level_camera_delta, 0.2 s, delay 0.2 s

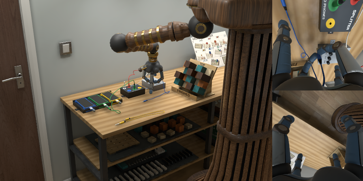R 885 655 2240, 0 100 0, -93 0 -38, 195, tips 0 -110 179, 109 0 179, 0 109 179, -109 0 179. L 113 866 2156, 3 99 16, -99 0 17, 4, tips 0 12 162, 126 0 173, 0 -12 162, -123 0 174. Base. Camera 938, 0 39 92, 100 1 0

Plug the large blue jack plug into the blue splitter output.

R500500500t500500500i500500500m500500500r500500500 L466434472500500500496t500488490i502500498m499519485r506500502 B500500500
